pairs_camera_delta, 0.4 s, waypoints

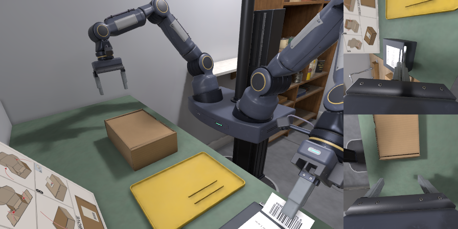R -242 -106 842, 18 95 27, -83 29 -48, 94. L 216 174 364, -51 86 -1, 66 40 64, 0. Base. Camera 1205, -6 -90 -43

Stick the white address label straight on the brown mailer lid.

R: position x=+0 y=+0 z=+0 | L: position x=+0 y=-3 z=-1 rotation rx=+0.6 ry=+0.2 rz=-0.3 grip=-1 | base forward=+0 left=+0 turn_left=+0.0
